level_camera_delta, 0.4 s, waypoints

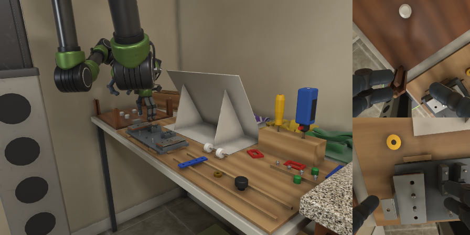R -154 281 1047, -3 100 0, 57 2 -82, 83, tips 0 -50 143, 12 49 144, -12 49 144. L -275 207 1164, 0 100 0, 99 0 -12, 40, tips 0 29 129, 12 -28 131, -12 -28 131. Base. Camera 366, -1 28 96, 100 5 0

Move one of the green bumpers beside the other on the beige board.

R500500500500500500544t500475502i500525502m500525502 L500500500500500500499t500500500i500500500m500500500 B500500500
